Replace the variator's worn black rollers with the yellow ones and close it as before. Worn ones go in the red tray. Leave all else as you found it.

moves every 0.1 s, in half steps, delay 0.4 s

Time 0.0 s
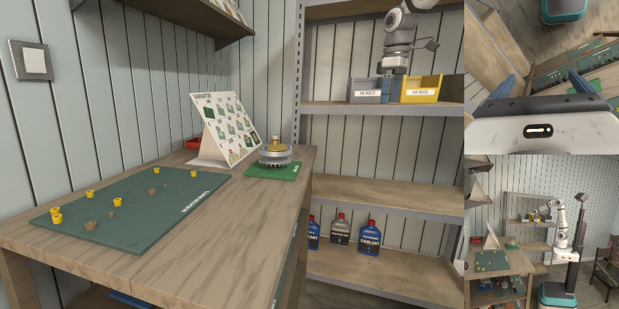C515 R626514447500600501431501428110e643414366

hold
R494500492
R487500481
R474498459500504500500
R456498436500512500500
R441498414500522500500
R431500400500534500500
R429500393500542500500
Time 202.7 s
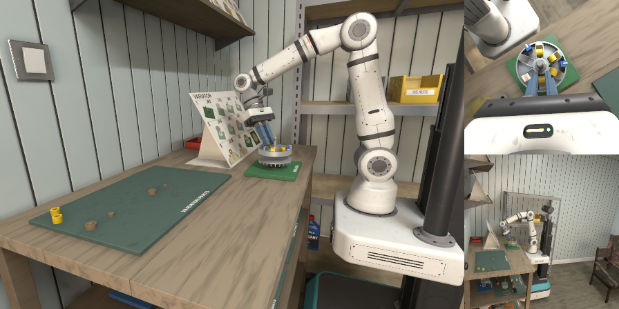C515 R533548453533586462424500434013e595463449

hold
hold
hold
hold
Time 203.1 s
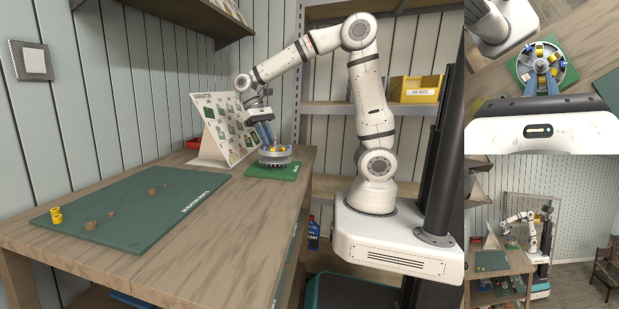C515 R533548453533586462424500434017e595463449

hold
hold
hold
hold
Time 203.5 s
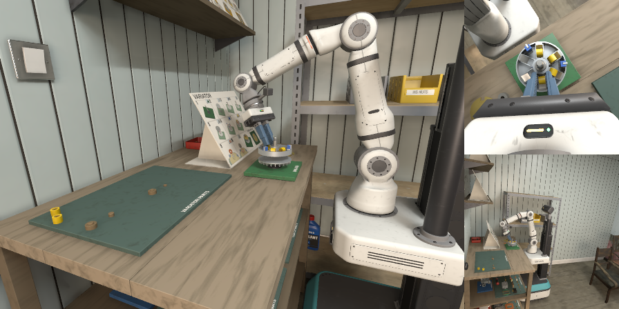C515 R533548453533586462424500434017e595463449

R500488500
R498474499
R491458495502502501500
R479450487502504501512
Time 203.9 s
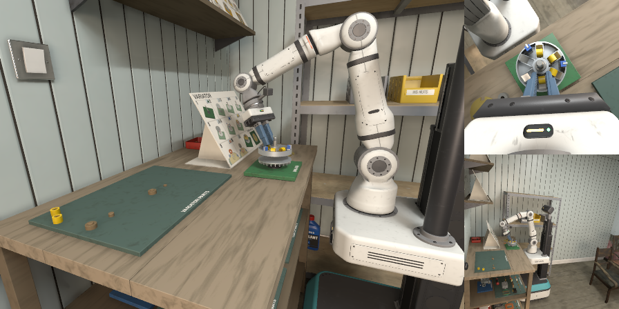C515 R533548453533586462424500434017e595463449

R452452469501508503500
R423464453503514503500
R402482441504524506500
R396498435506536508500
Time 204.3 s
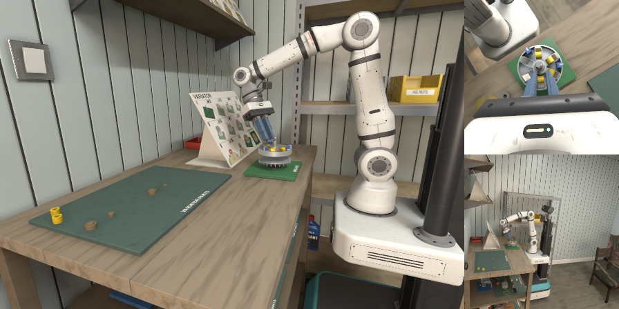C515 R531541452532587462424500435017e596463448

R392508431506544513500
R390512431504550514500
R390514433502554513500
R389516435498554512500
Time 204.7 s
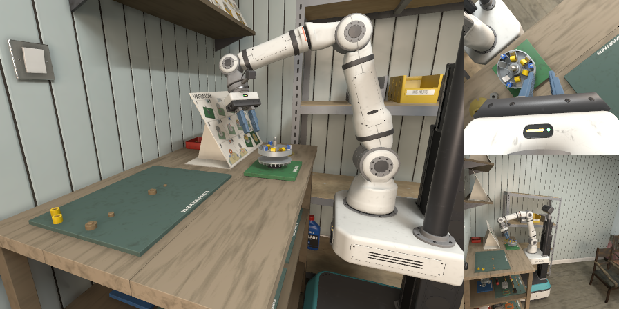C515 R514535442524589461416500446029e590464447

R388518432495552513500
R388518432492552512500
R390516433489552513500
R390516433487552513500
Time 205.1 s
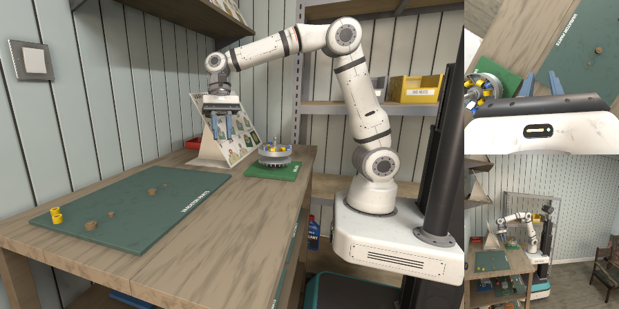C515 R491537427502591459402493480029e582467445

R390516433483552513500
R389518435479550512500
R389516435477548511500
R389516435475548512500
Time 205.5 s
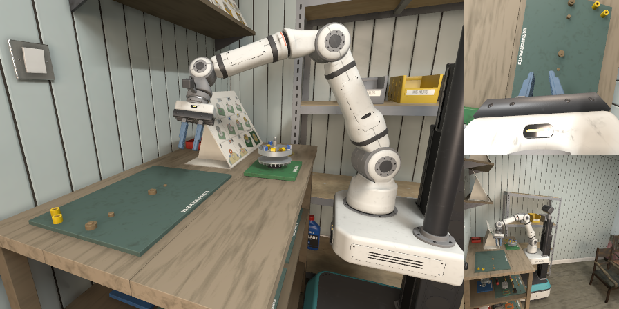C515 R467541413478588457403485518029e572471441

R389516435472546514500
R389516435470544513500
R390520433469540511500
R391524435471534511500
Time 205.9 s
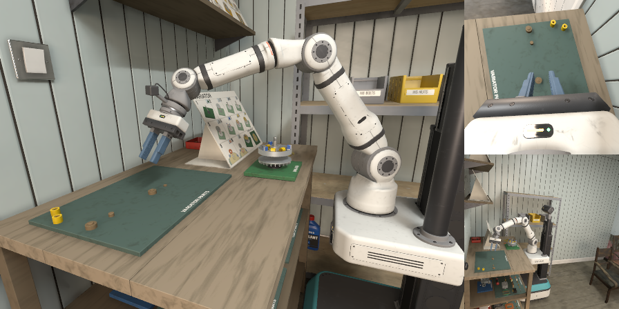C515 R443544398456579457417484554029e560478435

R398528440476526509500
R407532445483518507500
R428538458490510505500
R450542472
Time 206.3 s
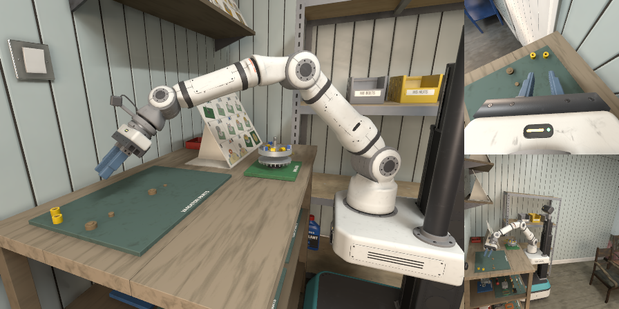C515 R419547384437565457439493579029e547490428

R475534487497502501500
R491526495
R500512500
hold
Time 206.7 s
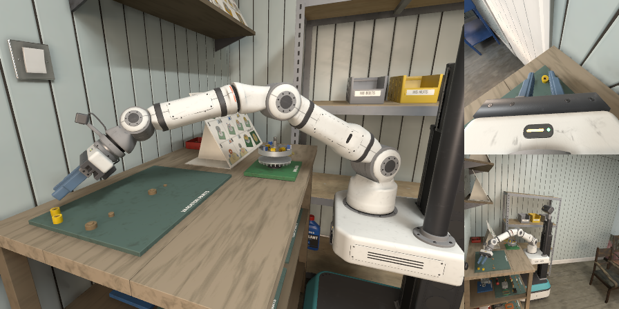C515 R402555373430558458448500585029e533510421

hold
hold
hold
R497504508
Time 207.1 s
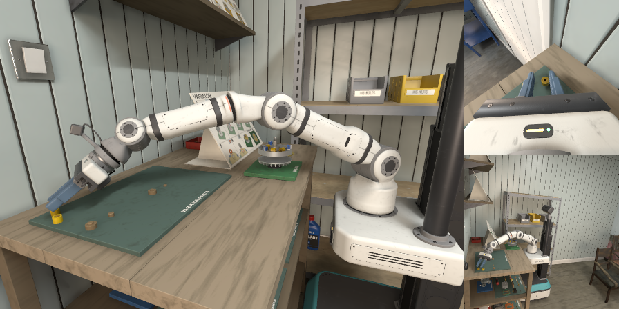C515 R399560372430558458449500586029e530516419

R494508513
R495518509
R499524502
R502522501
R502514501
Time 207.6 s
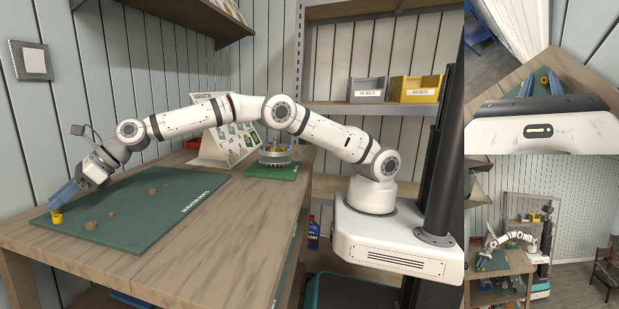C515 R399560373430558458449500586029e530516419

hold
R501506498500500500500
hold
R501506498501500498485
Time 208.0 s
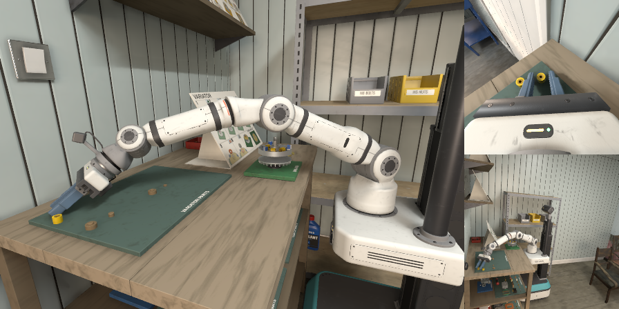C515 R399564374430557458449500586029e529518420

hold
hold
R500506500
hold
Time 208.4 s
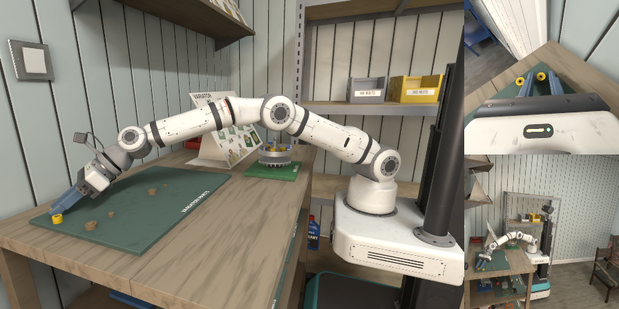C515 R399564374429557458449500586029e529517420

hold
hold
hold
R500496500
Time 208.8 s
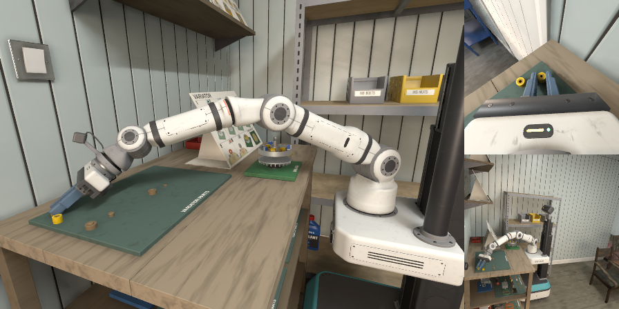C515 R399564373430557458449500586017e529517420

R500484500
R506470502
R516462508503500499500
R540464520507500492500
R565470533517498482500
R589478543530494468500
R603488552543494454500
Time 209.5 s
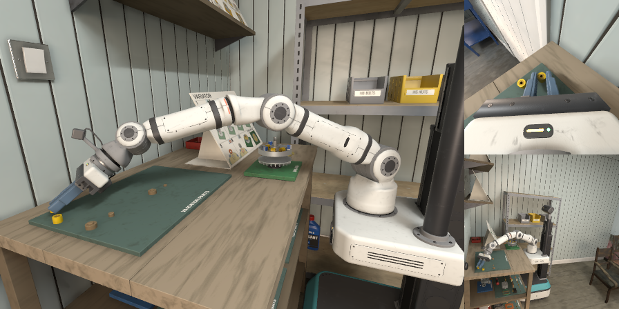C515 R399561374430558458449500586017e530516420

R609496558551494443500
R611498559552494440500
R611502559550492439500
R611504559549492438500
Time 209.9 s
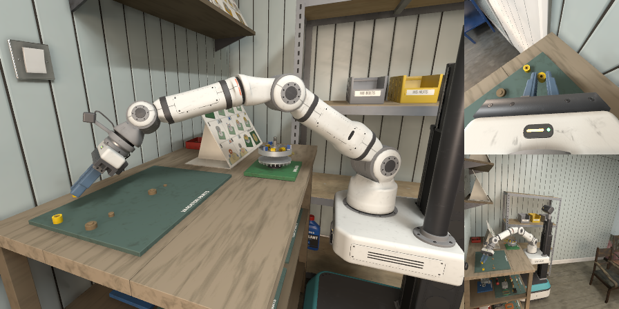C515 R412555380439571465447496584017e537503422

R612506557547492436500
R612508557547490436500
R610510557545490437500
R605512553539492441500
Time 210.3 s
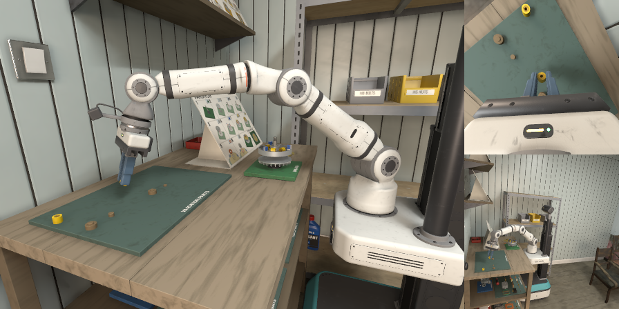C515 R433554391471595490441490580017e539502420

R588520545528496457500
R572526537518498472500
R549528525509498486500
R526530511
